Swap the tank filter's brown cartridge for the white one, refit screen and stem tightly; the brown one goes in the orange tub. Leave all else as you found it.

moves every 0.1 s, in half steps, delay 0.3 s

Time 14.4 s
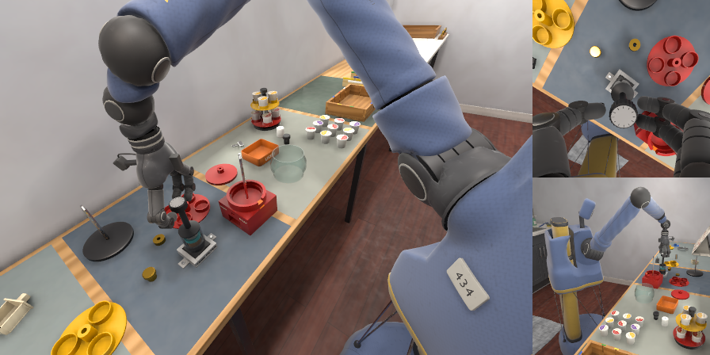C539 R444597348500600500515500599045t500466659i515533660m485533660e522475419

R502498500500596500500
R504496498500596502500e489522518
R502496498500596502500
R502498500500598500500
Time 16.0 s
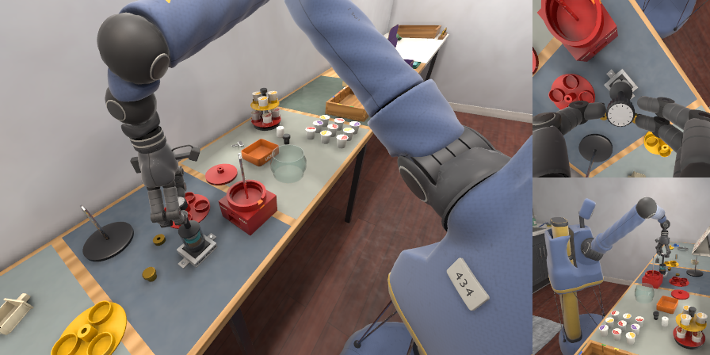C539 R445597349500600500507500400044t500466659i515533660m485533660e516489429

R504496498500592500500e492518510
R504498496502590502500
R502498496502576502500e504490494
R502496496500556500500e510482490
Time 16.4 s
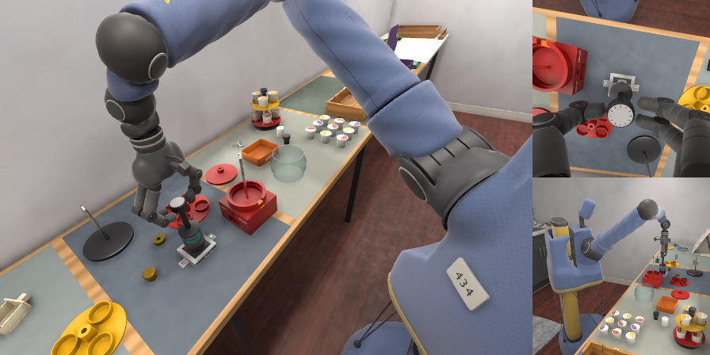C539 R445597349500600500440500420044t500466659i515533660m485533660e514491430

R504494498500530500500
hold
R502498500
hold
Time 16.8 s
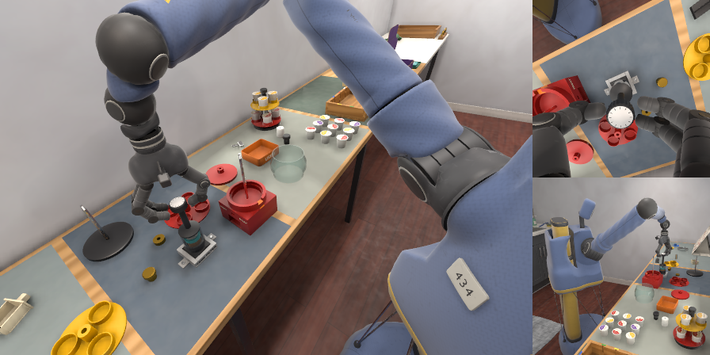C539 R445597348500600500409500459044t500466659i515533660m485533660e515490429

Rt500507500i500495500m500495500
hold
Ri500495500m500495500
Rt500503500i500495500m500495500
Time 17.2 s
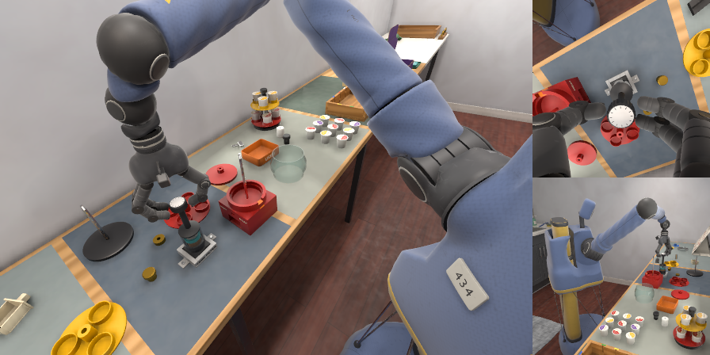C539 R445597349500600500408500460044t500466659i515533660m485532660e515490429

Rt500497500i500495500m500499500
Ri500495500
Rt500498499i500495500
Rt500502499i500500499m500499499
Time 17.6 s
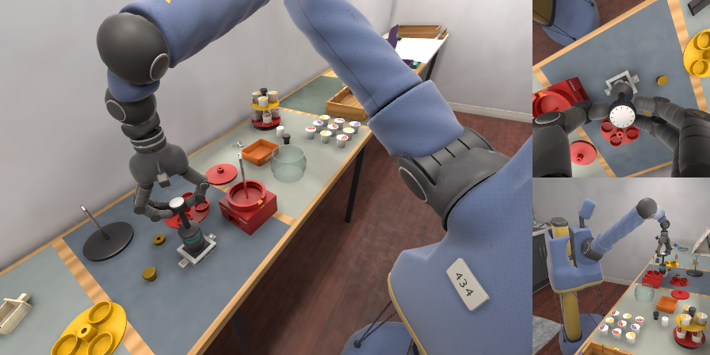C539 R445597349500600500408500460032t500472659i515526660m485528661e515490429

Rt500507497i500497498m500495498
Rt500510496i500495497m500493497
R502498498500494500500i500493497m500493497
R502496498500474500500t500509496i500492497m500492497
R502496498500452500500t500510496i500491497m500491497
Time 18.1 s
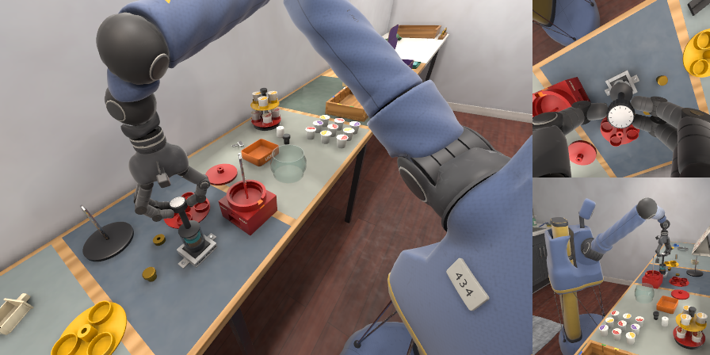C539 R445597349500600500408500460032t500470658i515524660m485527660e515490429

R502496498500428500500e510480490
R502494500500412500500t500513495i500490496m500489496
R502494500500406500500t500514494i500489495m500488495
R502496500500406500500t500515493i500488494m500487494
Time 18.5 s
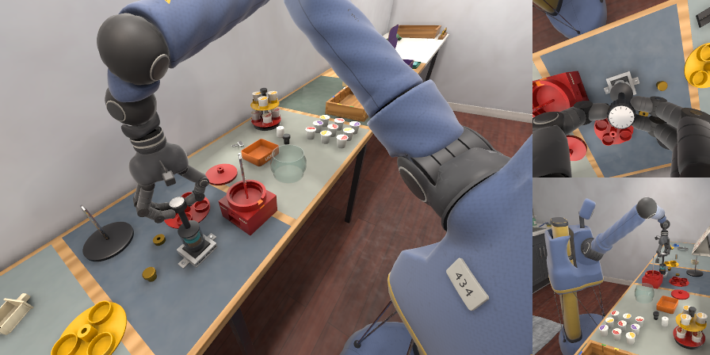C539 R445597349500600500418500443029t500472658i515523659m485525659e516489429

R500496498500406500500t500516493i500486494m500485494
R500496498500406500500e502492492
R502496498500406500500
R502496498500406500500
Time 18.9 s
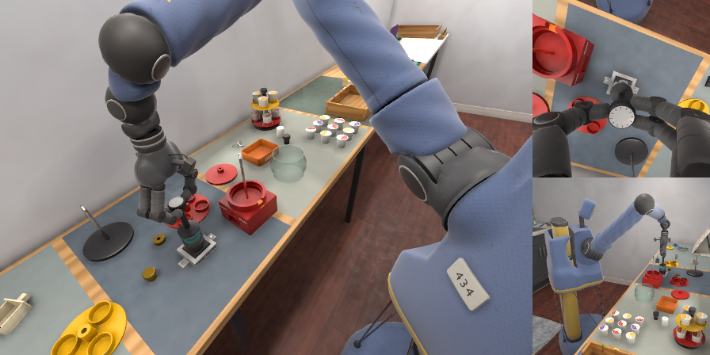C539 R445597349500600500473500404028t500473658i515522659m485525659e518484426

R502496498500404500500
R502496498500404500500e504490490
R500496498500406500500
R500496498500406500500
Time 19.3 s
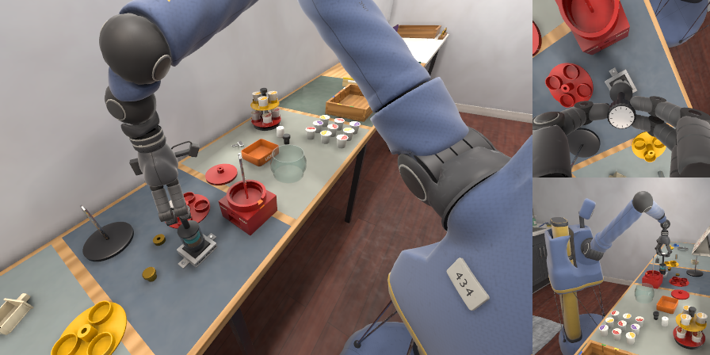C539 R445597349500600500543500410028t500473658i515522659m485525660e520480423

R502496498500406500500e504488488
R504496496500406500500
R502496496500406500500
R502496498500404500500e504488488
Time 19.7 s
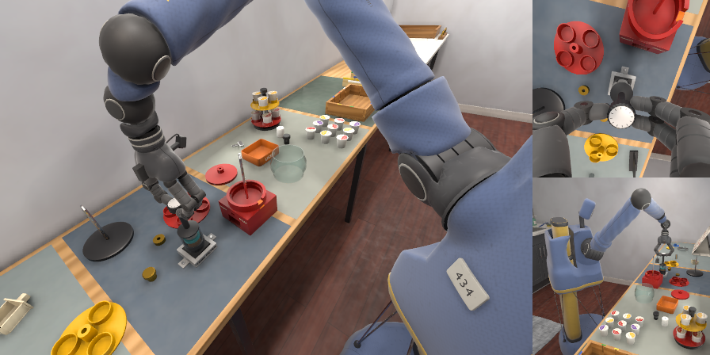C539 R444597349500600500592500461028t500473658i515522659m485525660e522477420

R502496498500404500500
R502496498500406500500
R502496498500406500500
R504496498500406500500e507488486
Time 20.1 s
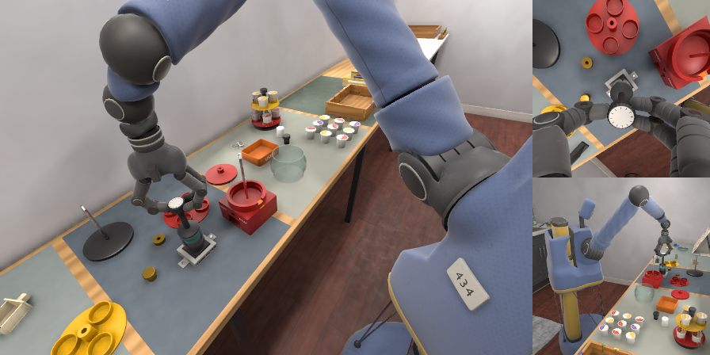C539 R445597348500600500595500531028t500473658i515522659m485525660e524473417

R504496496500406500500
R504496498500406500500
R502494498500408500500e504492492
R502496498500424500500e491514516
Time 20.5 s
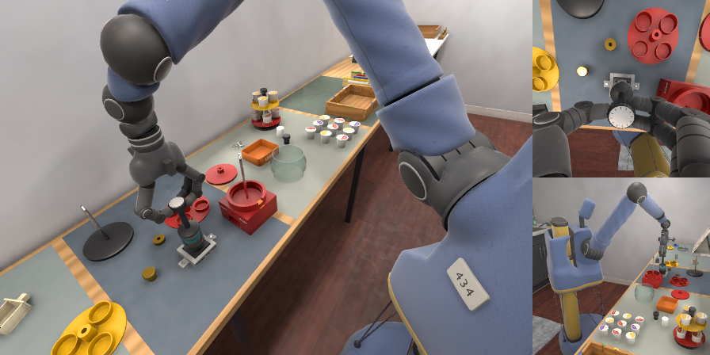C539 R445597348500600500551500586028t500473658i515522659m485525660e526469413

R502496498500444500500e483532533
R502498500500470500500
hold
R504494496t500514494i500488495m500487494
